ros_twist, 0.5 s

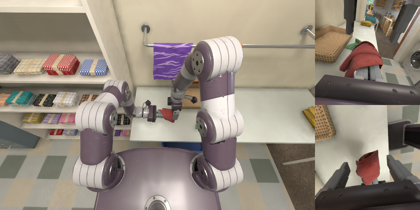R 391 -99 220, -1 -1 -100, -100 1 1, 92. L 391 -60 167, -1 -98 -17, -100 0 3, 7. Base. Head 0 57. Camera 12 0 875, 54 0 -84, 0 -100 0

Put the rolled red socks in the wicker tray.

right_twist: {linear: {x: 0.006, y: 0.013, z: -0.091}, angular: {x: 0.00, y: 0.00, z: 0.00}}
right_gripper: {position: 0.092}
left_twist: {linear: {x: 0.000, y: 0.000, z: 0.000}, angular: {x: 0.00, y: 0.00, z: 0.00}}
left_gripper: {position: 0.000}
cmd_vel: {linear: {x: 0.000, y: 0.000}, angular: {z: 0.000}}
head: {pan: 0.00, tilt: 0.00}
